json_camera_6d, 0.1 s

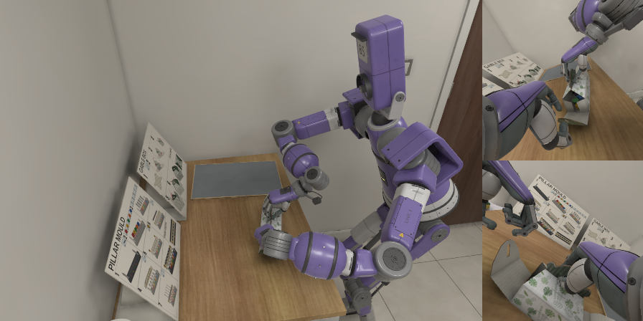R 117 210 1241, -23 82 52, -97 -20 -12, 0, tips 16 45 122, 21 58 125, 5 58 125, -13 57 122. L 104 288 1113, 18 67 72, 42 61 -67, 14, tips 17 -26 106, 18 -67 108, 6 -44 74, -10 -40 66. Base. Camera 948, -3 -84 -54
{"right": {"position": [0.117, 0.210, 1.241], "rotation": [-0.002, 0.537, -0.844, -0.972, -0.198, -0.124], "gripper": 0.000, "thumb": [0.016, 0.045, 0.122], "index": [0.021, 0.058, 0.125], "middle": [0.005, 0.058, 0.125], "ring": [-0.013, 0.057, 0.122]}, "left": {"position": [0.104, 0.288, 1.113], "rotation": [0.892, -0.419, 0.170, 0.416, 0.610, -0.674], "gripper": 0.014, "thumb": [0.017, -0.026, 0.106], "index": [0.018, -0.067, 0.108], "middle": [0.006, -0.044, 0.074], "ring": [-0.010, -0.040, 0.066]}, "base": [0.000, 0.000, 0.000]}

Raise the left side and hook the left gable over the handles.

{"right": {"position": [0.118, 0.211, 1.242], "rotation": [-0.001, 0.538, -0.843, -0.973, -0.195, -0.123], "gripper": 0.000, "thumb": [0.017, 0.056, 0.117], "index": [0.020, 0.049, 0.122], "middle": [0.005, 0.053, 0.123], "ring": [-0.012, 0.054, 0.121]}, "left": {"position": [0.102, 0.300, 1.106], "rotation": [0.812, -0.545, 0.207, 0.545, 0.584, -0.602], "gripper": 0.014, "thumb": [0.017, -0.026, 0.106], "index": [0.018, -0.067, 0.108], "middle": [0.006, -0.043, 0.073], "ring": [-0.010, -0.040, 0.066]}, "base": [0.000, 0.000, 0.000]}
